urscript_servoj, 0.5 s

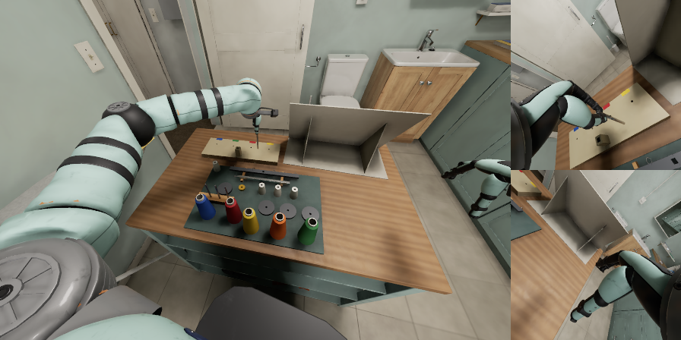R joints 101 95 -92 123 -121 60 -146, 488 -292 233, 0 0 -100, 99 15 0, 81, tips 13 -10 103, 18 89 104, 3 90 105. L joints 86 56 -74 80 82 -81 91, 657 243 169, -1 -1 -100, -95 -30 1, 0, tips 13 -31 104, 13 -47 105, 5 -37 59. Torso joints 236. Base. Camera 142 30 559, 61 27 -74, 36 -93 -5
servoj([1.7690, 1.6583, -1.5984, 2.1469, -2.1097, 1.0524, -2.5515]) # right
rq_move(0) # right
set_thumb([0.013, -0.010, 0.103]) # right
set_index([0.018, 0.089, 0.104]) # right
set_middle([0.003, 0.090, 0.105]) # right
servoj([1.4952, 0.9717, -1.2858, 1.3937, 1.4347, -1.4191, 1.5798]) # left
rq_move(255) # left
set_thumb([0.013, -0.031, 0.104]) # left
set_index([0.013, -0.047, 0.105]) # left
set_middle([0.005, -0.037, 0.059]) # left
set_torso([0.236])
set_base([0.000, 0.000, 0.0000])

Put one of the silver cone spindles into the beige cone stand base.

servoj([1.7693, 1.6600, -1.5979, 2.1490, -2.1090, 1.0520, -2.5512]) # right
servoj([1.5580, 0.6571, -1.3092, 0.9084, 1.3920, -1.4149, 1.5879]) # left
set_thumb([0.013, -0.034, 0.104]) # left
set_index([0.013, -0.045, 0.105]) # left
set_middle([0.005, -0.037, 0.060]) # left
